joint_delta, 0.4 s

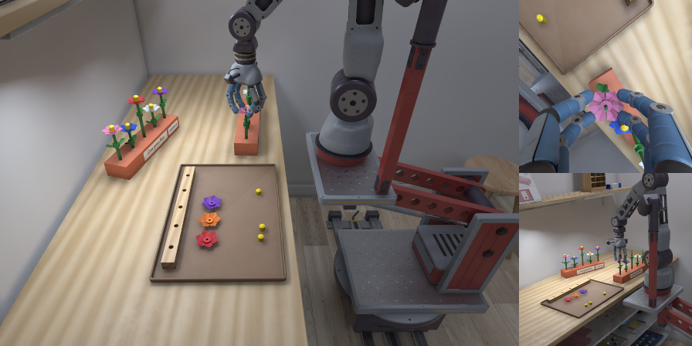R joints 11 -1 140 0 42 22, 604 -61 157, 0 0 -100, 84 -55 0, 32, tips 18 -24 147, 18 24 147, -18 25 146, -18 -24 146. Torso joints 358. Base. Camera 576 927 658, -1 -80 -60, -100 1 1

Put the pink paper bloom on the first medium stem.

R500492495500512500512t500494500i500506500m500504500r500494500 B500500500
